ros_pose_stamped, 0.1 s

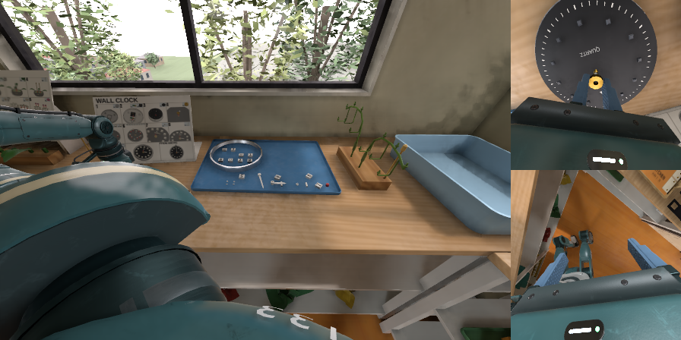R 349 -312 404, 0 0 -100, 0 -100 0, 110. L 99 679 80, 0 0 -100, -19 98 0, 24. Base. Head 45 38. Camera 90 61 488, 56 56 -62, 71 -71 0
right_pose: {position: {x: 0.3494, y: -0.3121, z: 0.4036}, orientation: {x: -1.000, y: 0.000, z: 0.000, w: 0.001}}
right_gripper: {position: 0.1100}
left_pose: {position: {x: 0.0986, y: 0.6792, z: 0.0803}, orientation: {x: -0.096, y: 0.995, z: -0.001, w: 0.001}}
left_gripper: {position: 0.0241}
base: {forward: 0.0000, left: 0.0000, turn_left: 0.000}
head: {pan: 0.786, tilt: 0.664}

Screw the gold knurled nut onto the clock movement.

right_pose: {position: {x: 0.3494, y: -0.3122, z: 0.4036}, orientation: {x: -1.000, y: 0.000, z: 0.000, w: 0.001}}
left_pose: {position: {x: 0.0979, y: 0.6785, z: 0.0763}, orientation: {x: -0.096, y: 0.995, z: 0.000, w: 0.001}}
left_gripper: {position: 0.0121}
base: {forward: -0.0001, left: 0.0000, turn_left: 0.000}
